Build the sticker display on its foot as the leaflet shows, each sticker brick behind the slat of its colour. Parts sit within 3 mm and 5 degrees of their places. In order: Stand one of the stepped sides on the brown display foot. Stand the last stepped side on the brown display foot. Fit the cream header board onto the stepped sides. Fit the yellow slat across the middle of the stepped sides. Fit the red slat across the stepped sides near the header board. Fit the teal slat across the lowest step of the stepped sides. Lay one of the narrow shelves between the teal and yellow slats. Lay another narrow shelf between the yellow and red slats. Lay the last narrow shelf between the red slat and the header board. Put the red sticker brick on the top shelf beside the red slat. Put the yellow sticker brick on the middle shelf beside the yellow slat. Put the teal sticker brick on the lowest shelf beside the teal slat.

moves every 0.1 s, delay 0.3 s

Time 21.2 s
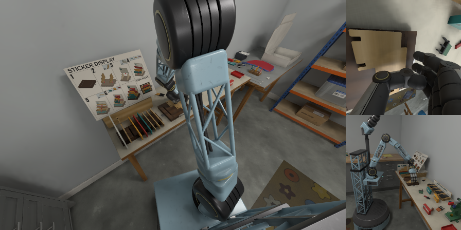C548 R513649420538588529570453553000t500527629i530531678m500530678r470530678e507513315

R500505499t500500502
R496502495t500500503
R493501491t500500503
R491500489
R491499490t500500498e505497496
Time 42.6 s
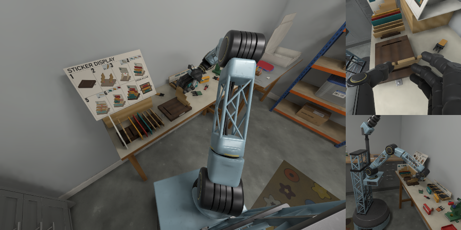C548 R519631434433562459461519590039t500466675i530548678m500528677r470528677e556539359

R501501500497500503500
R502503501
R502503501
R502503502
R503503503
R504503503e498503503
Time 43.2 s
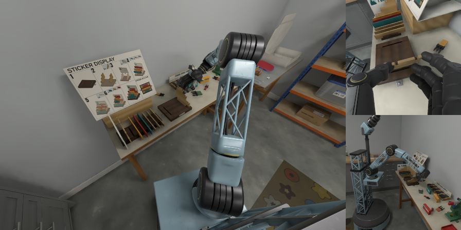C548 R519632434432559457461520590039t500466675i530548678m500528677r470528677e557541361

R503502502e494502503
R501501501500500499500
R500501500501500498500
R498500498503500497500
R496498497504500495500
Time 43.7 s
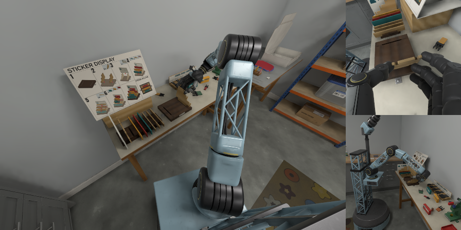C548 R521633435432559457461520590039t500466675i530548678m500528677r470528677e556542362

R495497496504500494500
R495498496504500494500
R496499496504500495500
R495499496505500495500
R495500496504500495500
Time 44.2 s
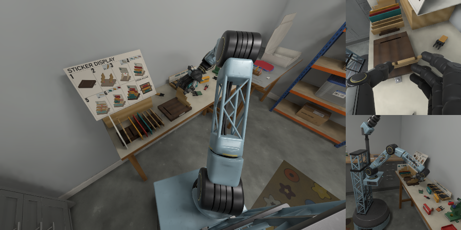C548 R519633434437567461462518591039t500466675i530548678m500528677r470528677e552537357

R495500496504500495500
R496501497504500494500
R495501496504500494500
R495502496504500495500
R497503497503500496500
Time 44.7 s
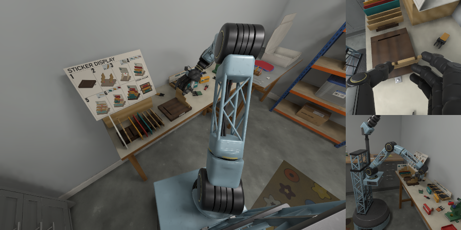C548 R517634432443575466464514592039t500466675i530548678m500528677r470528677e548531352

R498503498503500497500
R498503499
hold
hold
Rt500508498i500488499
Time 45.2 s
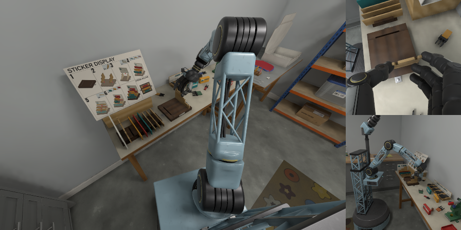C548 R515635431449581471465511593039t500466675i530548678m500528677r470528677e545528348

Rt500503499i500496500
Rt500499500i500501500
Rm500501500r500501500
Rt500499500i500501500m500502500r500502500
Rt500499500
Rt500497500i500503500m500504500r500504500
Rt500491501i500507500m500510501r500510501
Rt500486501i500510500m500515501r500515501
Rt500486501i500510500m500517501r500517501
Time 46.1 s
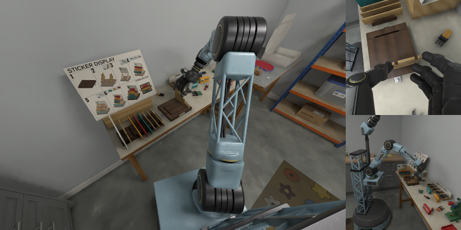C548 R515635431449581471465511593043t500464675i530550678m500530677r470530677e545528348

Rt500489500i500508499m500513500r500514500
Ri500504499m500508500r500508500
Ri500501500
Ri500498500
Ri500497500
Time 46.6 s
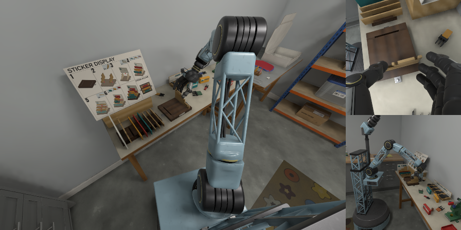C548 R515635431449581471465511593077t500449676i530562678m500549678r470549678e545528348

Ri500497500
Ri500497500
Ri500497500
Ri500497500
Ri500497500
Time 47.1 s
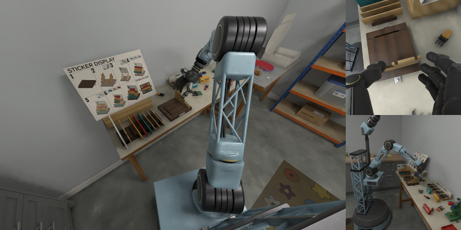C548 R515635431449581471465511593081t500447676i530559678m500551678r470551678e545528348

Ri500497500
Ri500496500
hold
Ri500497500
Ri500497500
hold
R500491500
R499476499
R494464495501500499500
R486459490501500498500
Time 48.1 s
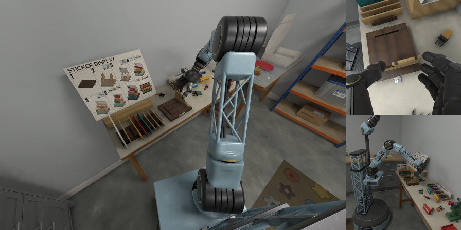C548 R515634431449581471465511593081t500447676i530552678m500551678r470551678e545527347

R475465481502499496500
R464478473503499494500
R456490467504500493500
R455499466505500492500
R455502466505500492500
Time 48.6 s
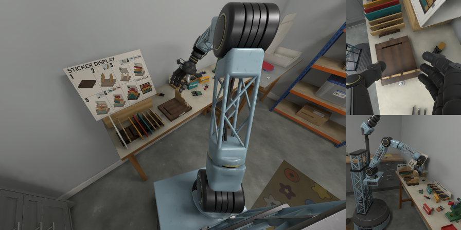C548 R504617423454585474465510593081t500447676i530552678m500551678r470551678e539518334

R455503466504500492500
R455503466505500493500
R455503466505500493500
R455502465505500492500
R455503466505500492500
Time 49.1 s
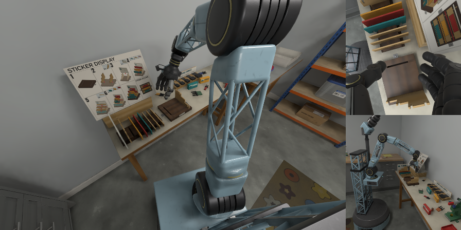C548 R480618405467593482467507594081t500447676i530552678m500551678r470551678e531509315

R455503466504499493500
R456504466504499493500
R456504467505500493500
R455503466505500493500
R455504466505500493500
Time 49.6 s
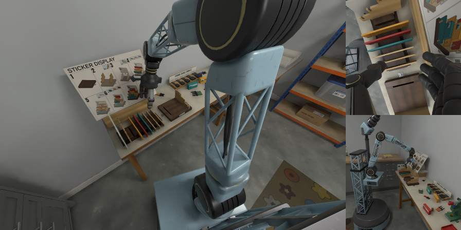C548 R456620386481598490468504595081t500447676i530552678m500551678r470551678e524506303

R455504466504500493500
R457503468504500493500
R462503471504500494500
R472505478503499496500
R485508488502499498500
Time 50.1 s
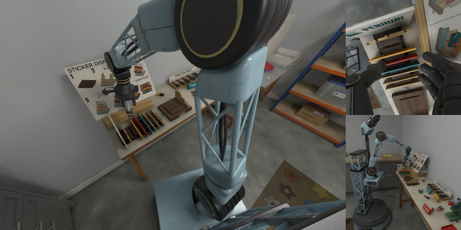C548 R431622369494600499468500595081t500447676i530552678m500551678r470551678e515507300

R494507496501500499500
hold
hold
hold
R500500500
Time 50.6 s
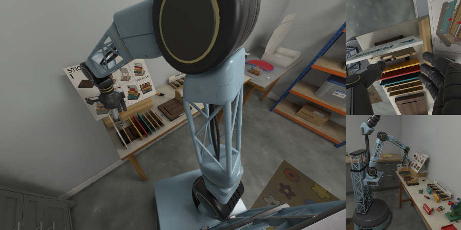C548 R423625362499600502468498595081t500447676i530552678m500551678r470551678e510508301

hold
R500502500
R499510501
R499518502
R499520502
R500516500500501500500
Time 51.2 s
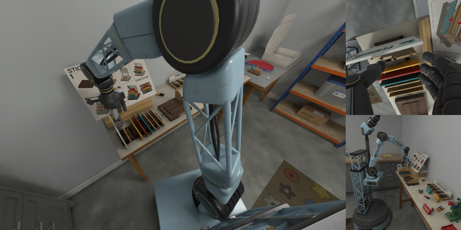C548 R423626363499600502468498595081t500447676i530552678m500551678r470551678e509509302

R500508499
R500503500
hold
hold
hold
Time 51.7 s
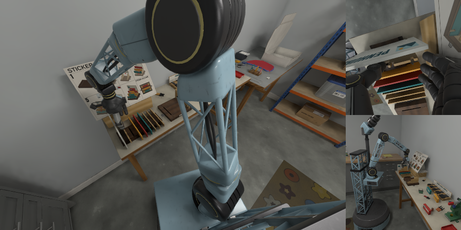C548 R422633363499600502469498595081t500447676i530552678m500551678r470551678e507510304

hold
R501499500
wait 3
Rt500502500i500498500m500498500r500498500
Rt500506500i500494500m500494500r500494500
Rt500509500i500491500m500491500r500491500
Rt500511500i500489500m500489500r500489500
Rt500512500i500489500m500488500r500489500
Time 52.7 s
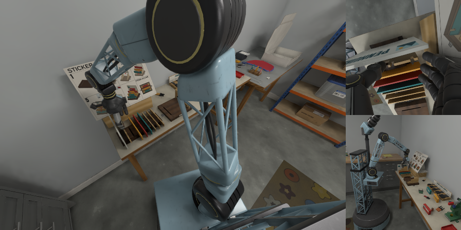C548 R423633363499600502469498595078t500448676i530550678m500549678r470549678e507510304

Rt500501500i500499500m500499500r500500501
Rt500503499i500499500m500500499r500499500
Rt500507498i500495499m500499499r500499499
Rt500512498i500493499m500495500r500495499
Rm500496500
Rt500511499i500489499m500495500r500494500
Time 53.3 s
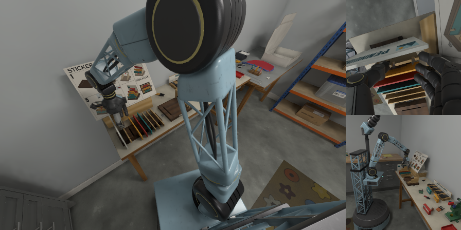C548 R423633363499600502469498595059t500457676i530542678m500539677r470539678e507510304

Rt500511498i500486498m500495499
Ri500485498r500496499
R500496500i500484498m500496500r500497500
R500483500t500511498
R501470501
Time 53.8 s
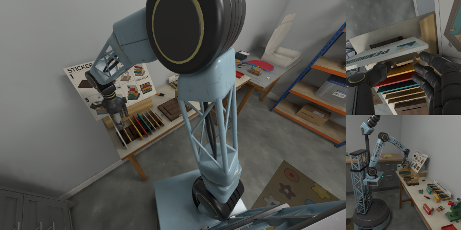C548 R423633363499600502469498595047t500462675i530544678m500533677r470532677e507510304

R506463505501500499500
R514466511501500498500
R526477520503500496500
R537491528504500495500
R542501532505500494500
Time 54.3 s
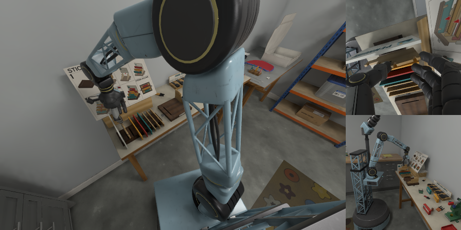C548 R424620364500600503469497595044t500462675i530544679m500530677r470530677e512507300

R543505533506500493500
R543506532506500493500
R543506532505500493500
R544507533506500493500
R543507532506500493500
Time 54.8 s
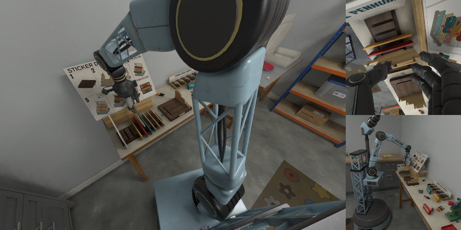C548 R445617380510599511468492594044t500462675i530544679m500530677r470530677e517506299

R543506532506500493500
R542507532506500494500
R538507529505500494500
R531506523504500495500
R519508515503500497500
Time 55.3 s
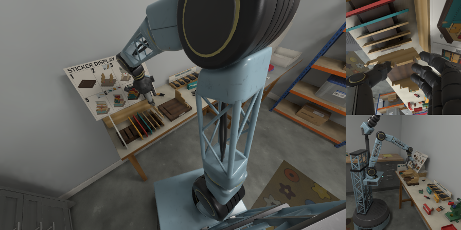C548 R469621398521595521467487594044t500462675i530544679m500530677r470530677e519506301

R509509507502500498500
R503507502
hold
hold
hold
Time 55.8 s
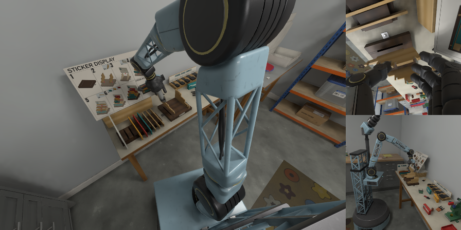C548 R481625407527593525466484593044t500462675i530544679m500530677r470530677e518507304

hold
R499502499501501501500
R498504498501501503500
R498504498
R498504498i500483497
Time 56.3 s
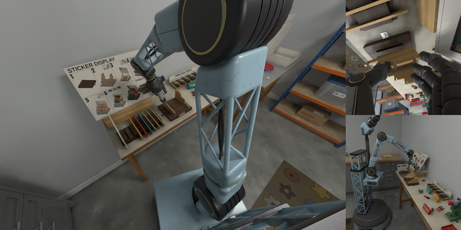C548 R481626407527593526467483593044t500462675i530544679m500530677r470530677e518507304

R497504498
R497503498
R497502497
R497502497
R498502498499500501500
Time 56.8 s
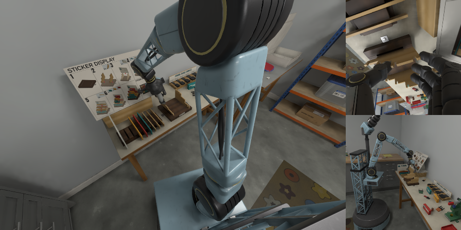C548 R480628406525593526468482593044t500462675i530544679m500530677r470530677e518507304

R499502499
R501501501498500502500
R503500503497500504500
R506500504496501505500
R506500504496500505500
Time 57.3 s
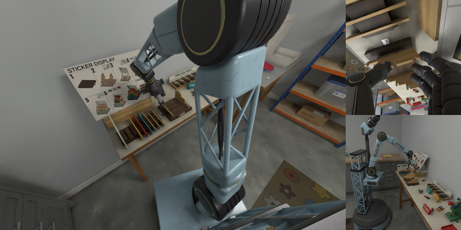C548 R479629405524594525468483593044t500462675i530544679m500530677r470530677e518507304

R505500504497500505500
R504500504497500505500
R505500504497500505500
R505501504496500505500
R505502504496500505500
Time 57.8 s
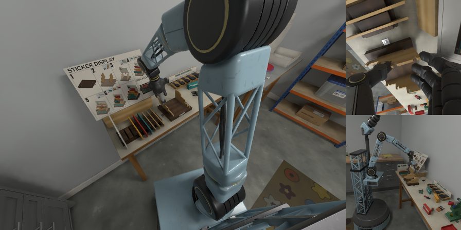C548 R482629407515597519470487594044t500462675i530544679m500530677r470530677e521507306

R505503504497500504500
R505502503497500504500
R504502503497500504500
R504503504497500504500
R504504503498500504500t500509499
